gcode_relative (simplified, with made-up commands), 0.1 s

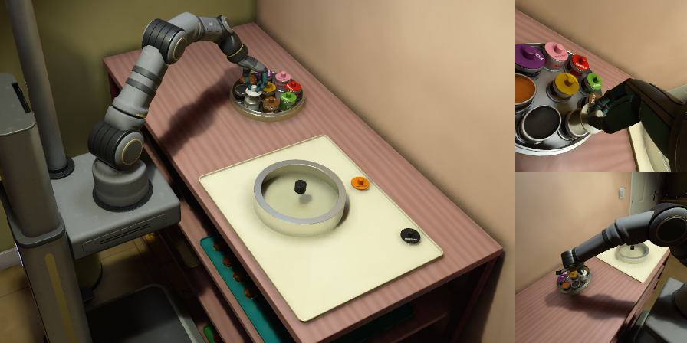R 556 203 90, 0 -1 -100, 80 -59 0, 8, tips 13 27 104, 18 47 105, 3 49 105. Base. Camera -244 -1098 1141, 40 62 -67, 86 -50 5

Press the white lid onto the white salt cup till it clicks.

G91 G1 X-0.5 Y0.6 Z0.1 A0.0 B0.0 C0.0 S0.0
